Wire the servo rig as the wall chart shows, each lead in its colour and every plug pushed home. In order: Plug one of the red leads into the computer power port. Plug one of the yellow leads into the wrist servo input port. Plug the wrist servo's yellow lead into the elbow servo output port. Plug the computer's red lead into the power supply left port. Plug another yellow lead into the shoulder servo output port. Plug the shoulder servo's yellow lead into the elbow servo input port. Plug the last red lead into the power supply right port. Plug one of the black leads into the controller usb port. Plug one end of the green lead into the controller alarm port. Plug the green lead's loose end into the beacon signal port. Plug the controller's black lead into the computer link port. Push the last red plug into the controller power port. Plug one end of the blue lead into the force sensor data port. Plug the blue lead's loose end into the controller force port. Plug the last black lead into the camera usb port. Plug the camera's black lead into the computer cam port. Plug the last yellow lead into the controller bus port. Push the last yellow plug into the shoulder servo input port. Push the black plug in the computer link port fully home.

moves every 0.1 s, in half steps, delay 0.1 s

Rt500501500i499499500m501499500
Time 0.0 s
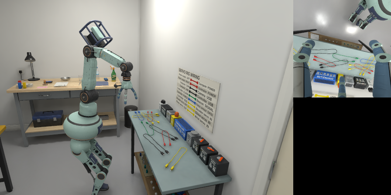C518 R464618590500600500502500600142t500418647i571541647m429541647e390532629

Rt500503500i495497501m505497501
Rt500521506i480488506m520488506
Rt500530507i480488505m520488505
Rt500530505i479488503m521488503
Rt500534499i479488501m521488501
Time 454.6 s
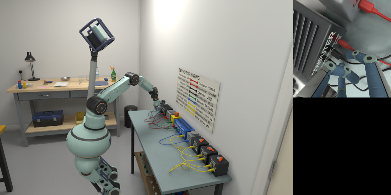C518 R541688696534594509409535477032t500528601i519510645m480510645e470586632

Rt500500501i499500501
hold
Rm501500500
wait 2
R484472495
R465448489
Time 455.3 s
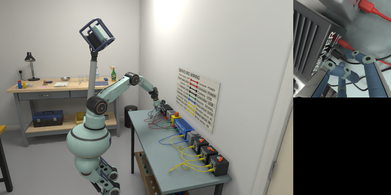C518 R541688696534594509409535477031t500528602i518510646m481510647e470586632

R437444483498502501500
R415452479495502503500
R406458475
R403462474496502502500
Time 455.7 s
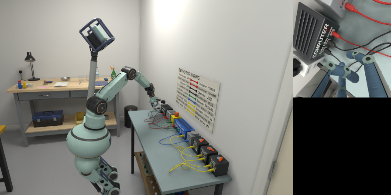C518 R528677692534594508409535477031t500528602i518510646m481510647e462572628

R403462474
R403462474
R413466476500500500500
R424470479502498499500
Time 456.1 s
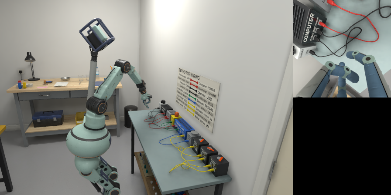C518 R507668687534594507409535477031t500528602i518510646m481510647e451557622

R437478483
R452482487501498502500
R469488492
R479492495
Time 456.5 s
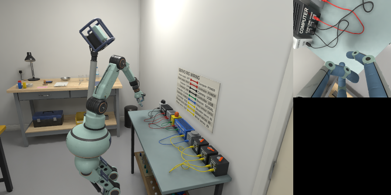C518 R492662683535593509410536476031t500528602i518510646m481510647e443549615

R490496498
hold
hold
hold
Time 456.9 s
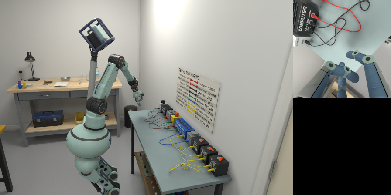C518 R490661682534594509410535476031t500528602i518510646m481510647e442548614

Rt500490520i511507500m489507500
Rt500481529i513508501m487508501
Rt500480527i514508501m486508501
Rt500480517i515509501m485509501
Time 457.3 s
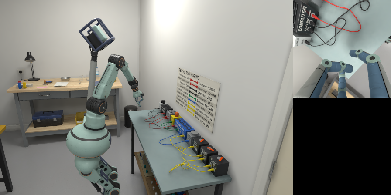C518 R490661682534594509410535476038t500515626i528516647m472516647e442548614

Rt500479513i515509500m486508500
Rt500482508i513508499m487508499
Rt500482505m492505499
Rt500482504i504502499
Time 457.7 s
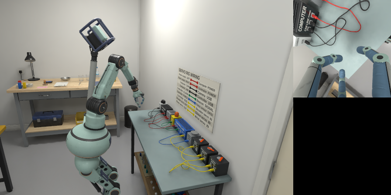C518 R490661682534594509409535476059t500490642i545526647m456526647e442548614

Rt500480504
Rt500476504
Rt500475502
Rt500478500
